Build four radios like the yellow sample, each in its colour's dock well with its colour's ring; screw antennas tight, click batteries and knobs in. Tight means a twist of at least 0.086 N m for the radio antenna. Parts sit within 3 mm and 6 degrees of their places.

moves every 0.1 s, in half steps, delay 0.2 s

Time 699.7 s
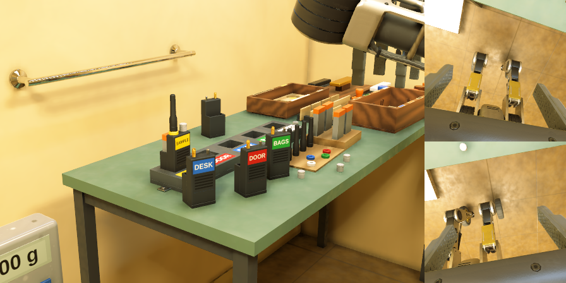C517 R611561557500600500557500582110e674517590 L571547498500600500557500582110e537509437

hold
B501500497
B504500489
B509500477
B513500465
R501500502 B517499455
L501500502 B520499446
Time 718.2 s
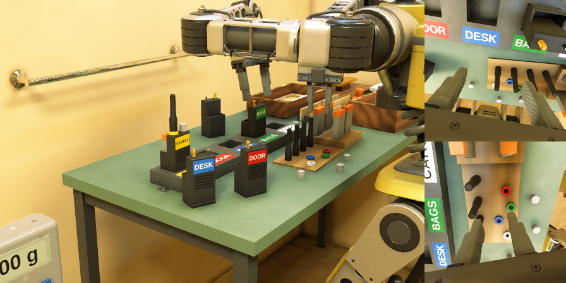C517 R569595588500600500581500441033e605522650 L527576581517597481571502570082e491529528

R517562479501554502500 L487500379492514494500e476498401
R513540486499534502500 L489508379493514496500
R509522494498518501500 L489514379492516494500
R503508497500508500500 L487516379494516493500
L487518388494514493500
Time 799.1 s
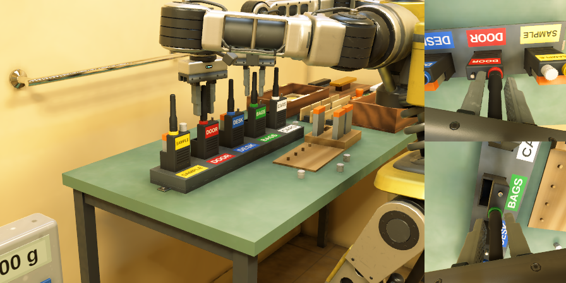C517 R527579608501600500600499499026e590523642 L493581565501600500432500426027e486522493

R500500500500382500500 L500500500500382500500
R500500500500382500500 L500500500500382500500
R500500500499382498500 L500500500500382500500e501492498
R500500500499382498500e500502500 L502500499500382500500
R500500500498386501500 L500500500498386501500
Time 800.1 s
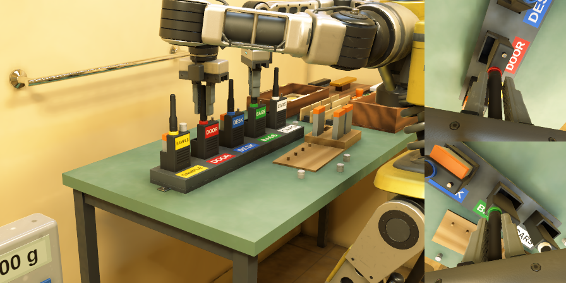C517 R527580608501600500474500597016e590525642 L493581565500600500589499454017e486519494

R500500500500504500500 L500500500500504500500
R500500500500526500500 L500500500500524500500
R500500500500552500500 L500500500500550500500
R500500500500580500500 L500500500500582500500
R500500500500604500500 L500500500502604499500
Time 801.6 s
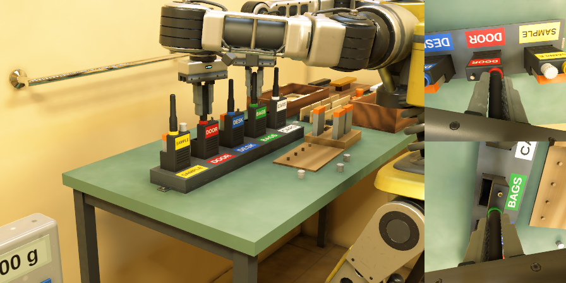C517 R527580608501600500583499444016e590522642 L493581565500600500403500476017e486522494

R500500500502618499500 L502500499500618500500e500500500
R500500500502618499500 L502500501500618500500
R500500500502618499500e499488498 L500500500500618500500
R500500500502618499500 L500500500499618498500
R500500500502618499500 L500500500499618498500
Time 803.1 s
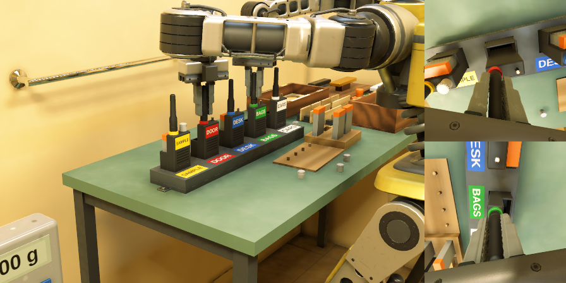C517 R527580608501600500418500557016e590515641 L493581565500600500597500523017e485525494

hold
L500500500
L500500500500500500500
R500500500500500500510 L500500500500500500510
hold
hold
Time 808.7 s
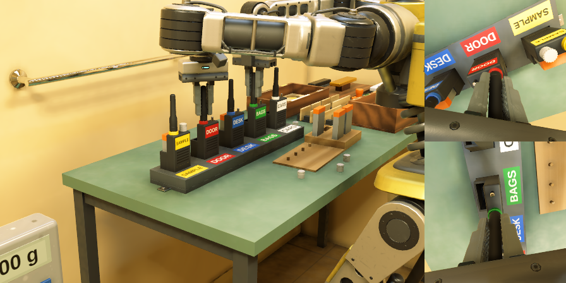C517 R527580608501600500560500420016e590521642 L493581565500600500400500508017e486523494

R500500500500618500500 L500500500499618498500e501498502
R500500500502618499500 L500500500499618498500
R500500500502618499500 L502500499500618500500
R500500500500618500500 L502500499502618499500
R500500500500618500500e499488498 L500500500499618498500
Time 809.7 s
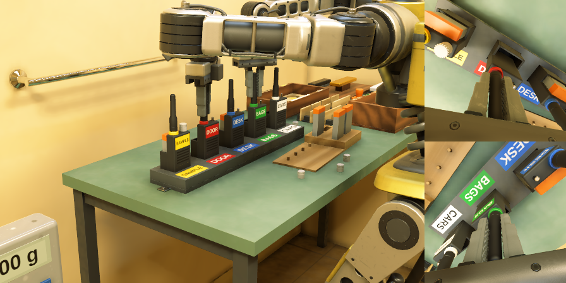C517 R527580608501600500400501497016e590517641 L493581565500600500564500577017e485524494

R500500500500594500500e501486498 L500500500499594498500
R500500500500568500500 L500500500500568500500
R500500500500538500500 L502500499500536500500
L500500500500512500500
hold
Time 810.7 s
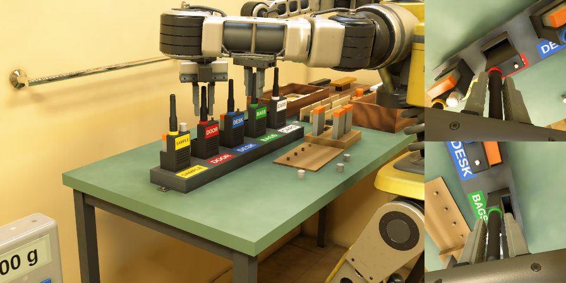C517 R527580608501600500425501566026e590515641 L493581565500600500599500512027e485525494

R500500500500486500500 L500500500500486500500
R500500500500464500500 L500500500500464500500
R500500500500436500500 L500500500500436500500
R500500500500408500500 L500500500500406500500e501494502
R500500500500392500500 L500500500500390500500
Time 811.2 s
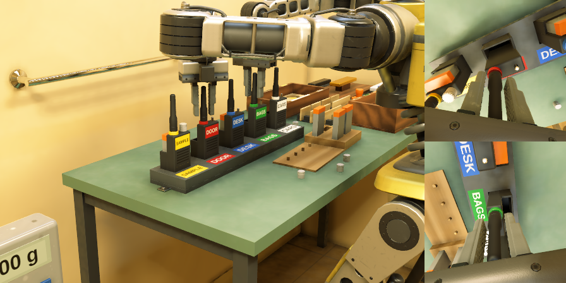C517 R527580608501600500407501536026e590516641 L493581565500600500589500546027e485525494

R500500500498386501500 L500498500500386500500
R500500500498386501500 L500500500500384500500
R501500502500386500500 L500500500500384500500e501496502
R500500500500384500500 L500500500500384500500
R500500500500384500500 L500500500500384500500
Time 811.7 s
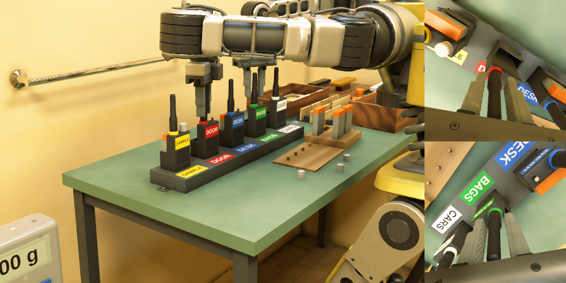C517 R527580608501600500416500446026e590519641 L493581565500600500513500599027e485524494

R500500500500386500500 L500500500500384500500e501496502
R500500500500386500500 L500500500500384500500
R500500500498386499500 L500500500500384500500
R500500500498386499500 L500500500500384500500e501496502
R500500500498386501500 L500500500500384500500
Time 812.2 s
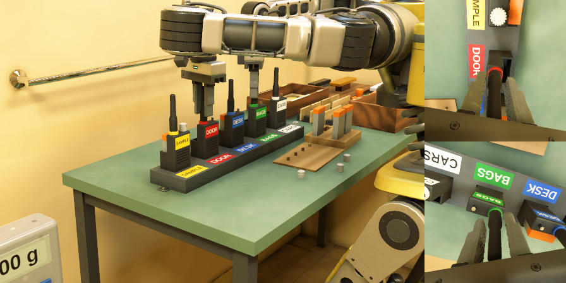C517 R527580608501600500507500400026e590521642 L493581565500600500419500559027e486524494

R500500500500384500500 L500500500500384500500
R500500500500398500500 L500500500500398500500e501496502
R499500498500420500500 L500500500500420500500
R500500500500450500473 L500500500500448500474
R500500500500478500500
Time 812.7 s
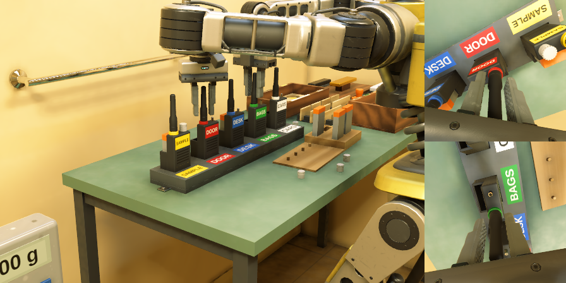C517 R527580608501600500587500451026e590523642 L493581565500600500407500464026e486522493

L500500500
L500500500500500500500
R500500500500512500500
R500500500500536500500
R500500500500564500500e502488499
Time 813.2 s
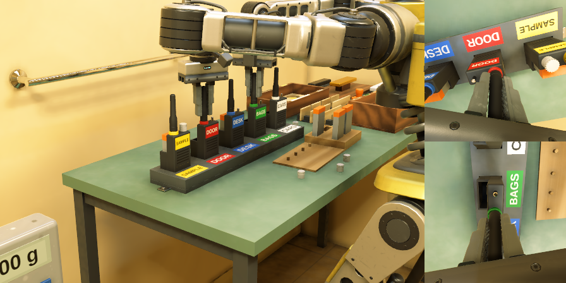C517 R527580608501600501588500453016e590523642 L493581565501600500409501459017e486523493

R500500500500592500500
R500500500500608500500
R500500500500614500500
R500500500501616502500
R500500500501616502500
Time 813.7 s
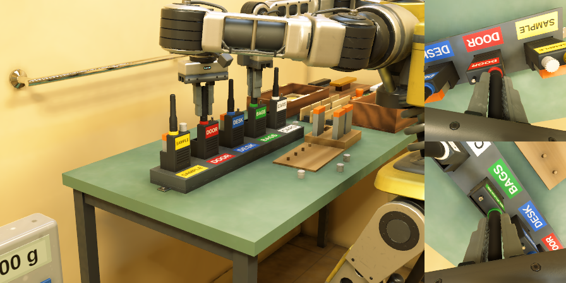C517 R527580608501600500514500401016e590521642 L493581565501600500409501459017e486523493

R500500500500614500500
R498500501502614499500
R500500500502614499500
R500500500502614501500
R501502502502616501500
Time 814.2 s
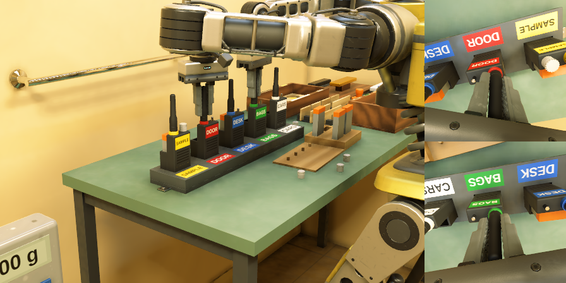C517 R527580608501600500421500439016e590519641 L493581565501600500409501459017e486523493

R501502502500618500500e497488497
R500502500500618500500
R500500500500616500500
R499500498500604500500
R500500500500582500500
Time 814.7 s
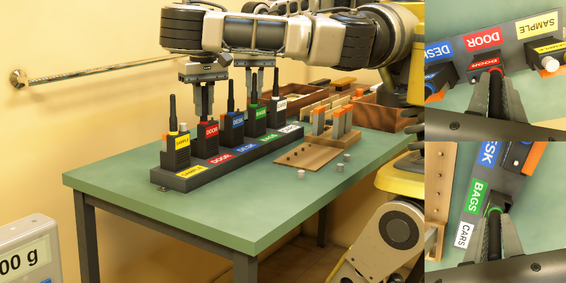C517 R527580608500600500404500530017e590517641 L493581565500600500409500459017e486523493

R498500501500552500500
R498500501500524500500
hold
hold
R500502500500502500511
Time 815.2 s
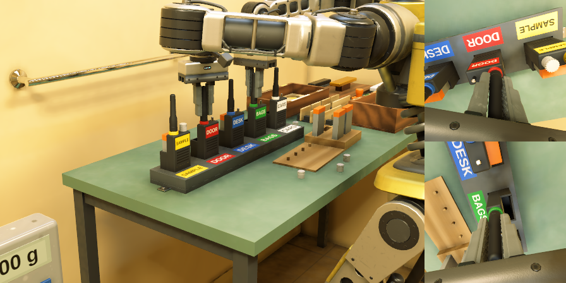C517 R527580608500600500424500565016e590516641 L493581565500600500409500459017e486523493

hold
hold
hold
R500498500 L500500500500504500500
R500486500 L500500500500524500500
R500472500 L500500500500548500500
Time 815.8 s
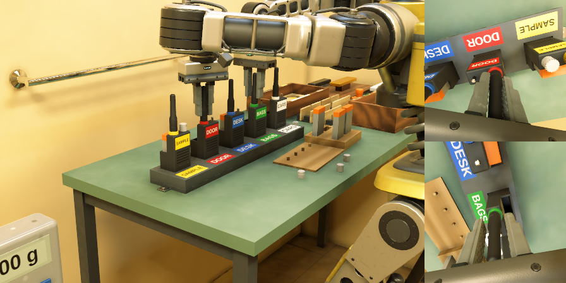C517 R527580608500600500425500566027e590516641 L493581565501600500409500459017e486523493

R501452502 L500500500500578500500
R501436502 L500500500500602500500e501496502
R502428501500498500500 L500500500500614500500
R508434506500492500500 L500500500500616500500
R525456524502472501500 L500500500500616500500
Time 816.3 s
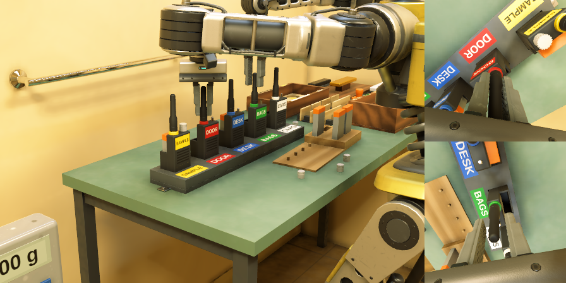C517 R527567608500600500424500565027e592510640 L493581565501600500406501534017e486523494

R546484542503450503525 L500500500500616500500
R572514547505424505500 L500500500500616500500e500500500
R591538540510406506500 L500500500500616500500
R600554526512402505500e598530545 L500500500502616499500
R599564514512402505500e598530534 L500500500502616499500
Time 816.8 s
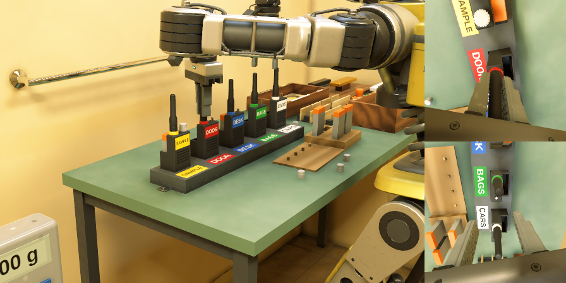C517 R542565618495600504402495517052e608510649 L493581565500600499484501599017e486524494

R597570506513404503500 L500500500500618500500
R594568502515406500500 L501500502500618500500
R587562500515416500500 L501500502500618500500
R575554501515428500500 L500500500500614500500e500498500
R552538501510450499500 L502500499500596500500
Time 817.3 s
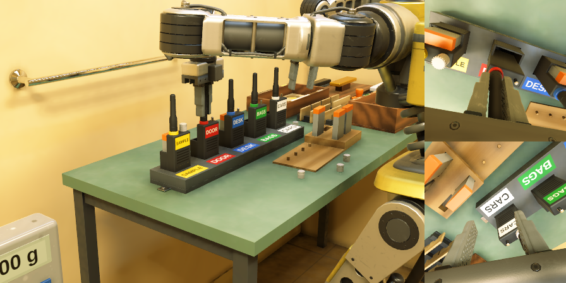C517 R565581620487599508419495441052e634520656 L493581565500600500572500570017e485525494

R531522500506470498500 L500500500500570500500
R513510501504486499500 L500500500500538500500
R504504501
L500500500500504500500
hold
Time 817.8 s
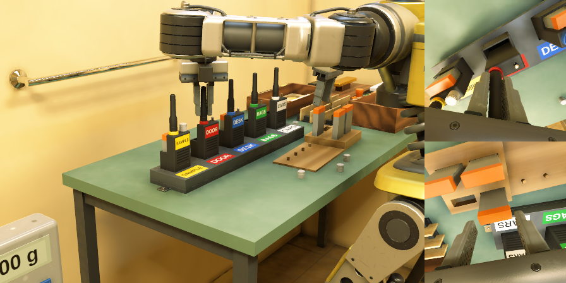C517 R575588620484598511444500417052e642523656 L493581565500600499599500514017e485525494

R500500500
R499508498
R501518498499498498500
R502524499
R500526500 L500500500500502500511
R500524500
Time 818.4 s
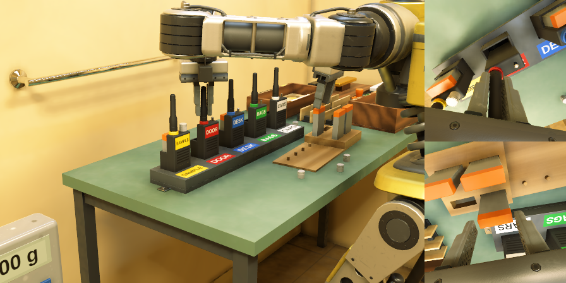C517 R576591620485598510444500417052e642525656 L493581565500600499599500513017e485525494

R500520500 L500498500
R500512500 L500488500
R500504500500500500460 L500472500
R500500500500500500460 L500450500
R500500500500500500460 L500434500
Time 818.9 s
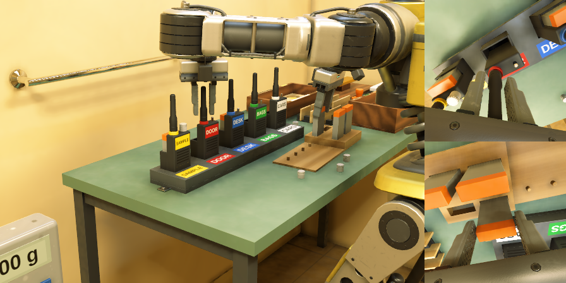C517 R576596620485598510444500417047e641527656 L493579565500600500599500513028e485524494

R500500500500500500490 L502426501499498498500
R500498500500500500490 L508428500499490498500
R500486500500500500490e504486499 L535440499496462501500e505464511
R500470500 L564458498494432500497e507460519
R502452499 L582490497492414500500e507466525
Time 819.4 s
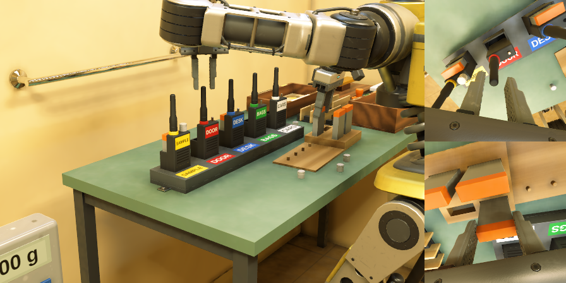C517 R576595620485598510444500417047e641526656 L495562565501600499598499519028e486516495

R499440498 L588524496490404503500e506474530
R490442494501482498500 L590548495489400505500
R480452487502460493500 L590558497489400505500
R466464480503438489500 L590562497489400507500
R456470474504418484500 L590562497490400509500e508496562
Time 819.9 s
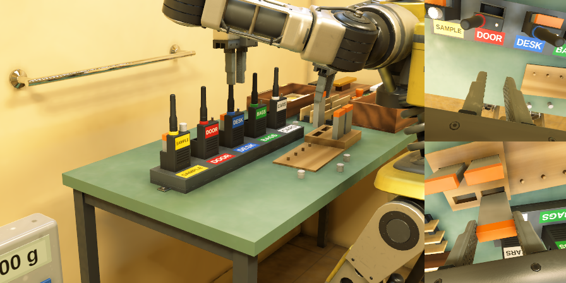C517 R574581619486599509456502410047e640519656 L520567564501600490544508589025e488511505

R448472474502406485500 L590562497490400509500e514494569
R441468480501404487500 L590562497490400511500
R435464488501402487500 L590562497489400513500
R428458494499398488500 L592562497488398516500
R421454500495396489500 L595564498488396518500e546510598
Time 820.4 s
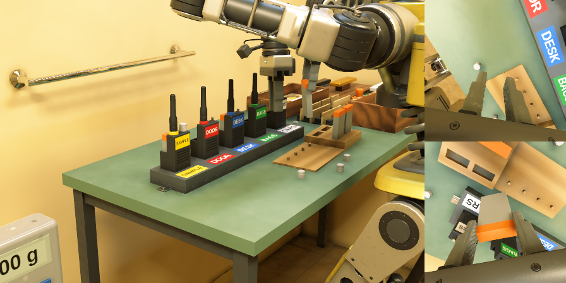C517 R559572613494600503538505408047e621514654 L544584563503598482455517587025e492511525

R417452505494396491500e427488474 L595564498487396522500
R414450510492394494500e424490468 L593562499487398522500
R412446511490394494500e422492462 L586558496489408521500
R412450512488396495500e420496455 L574552497490418519500
R424470511487394497500e424504454 L555538498491438515500
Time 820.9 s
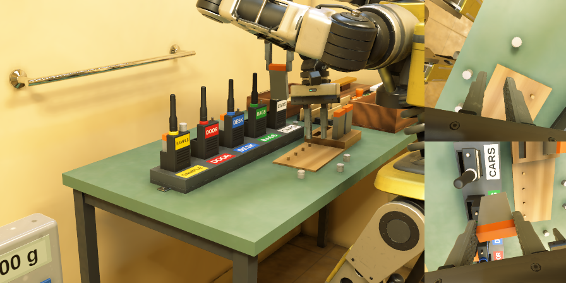C517 R539560614503600496595496470047e600512646 L567599563505597474403510522025e508515551

R440494507483394498500e438514458 L535522499494460510500
R464526505484400500500 L516510500499482504500
R486552504484412502500 L504504501501494502500
R499550502488436501500
R501532502492460502500
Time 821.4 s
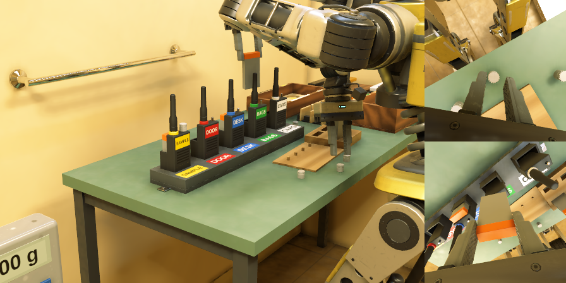C517 R524561616514598489575497566047e586517637 L577607562505596471402500481025e515518558

R500514500496480501500
hold
hold
R500500500
R500502500
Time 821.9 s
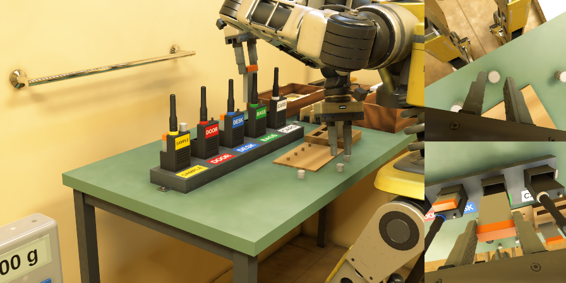C517 R524565616515598488561500579047e585520637 L577607562505596471402500481025e515518558

R502512499500502500500
R506526498501504502500
R506544498502506501500
R505556497
R503554497
R502546499
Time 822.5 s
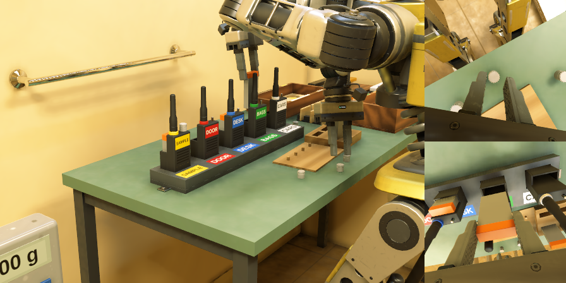C517 R525572616514598488563500577047e587524639 L577607562505596471402500481025e515518558

R500552500
R500562500
R500560500
R500552500
R500544500
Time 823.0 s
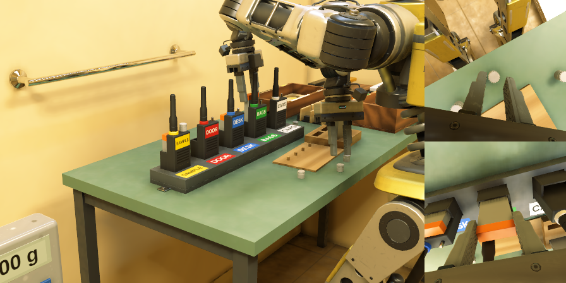C517 R525587615514598488564500577047e587532640 L577607562505596471402500481025e515518558

R500540500
R500528500
R500526500
R500516500
R500504500
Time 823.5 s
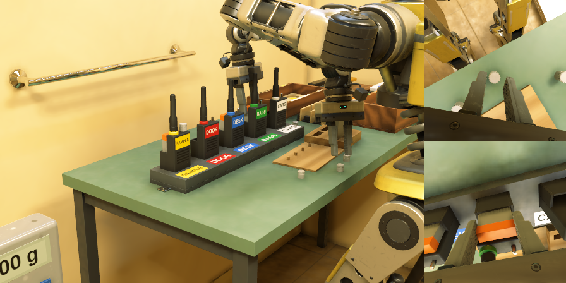C517 R525593615514598488563500577047e587534639 L578607562505596472402500481025e515518558

R500494500
R500488500
R500486500
hold
hold
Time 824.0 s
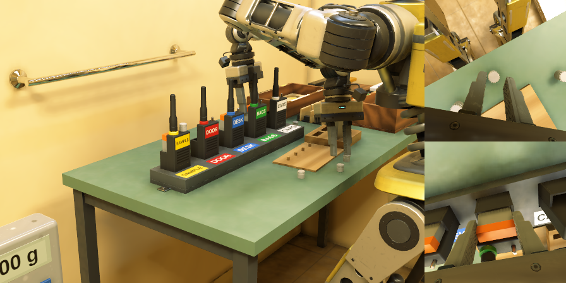C517 R525591615514598489563500577047e587533639 L577607562505596471402500481025e515518558

hold
R500506500
R500512500500500500510
R500510500500500500508
R500504500
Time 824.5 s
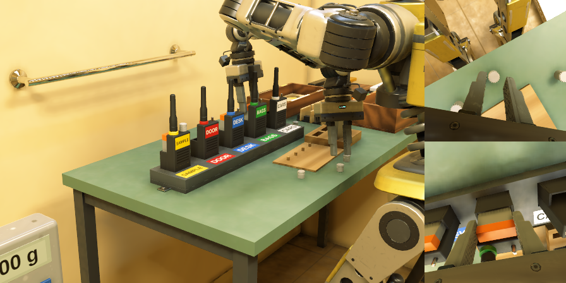C517 R525592615514598489563500577055e587534639 L577607562505596471402500481025e515518558

hold
R500500500
R499488502
R498470507
R501444520
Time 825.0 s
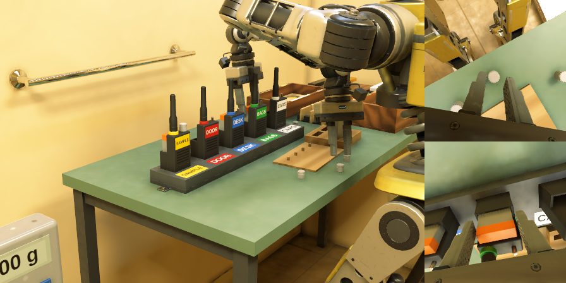C517 R525591616514598489563500577055e587534639 L577607562505596471402500481025e515518558

R507422533500498500500
R519406543
R534398543498498501500
R549396529500496500500e545438523
R561408513499496498497e553432521
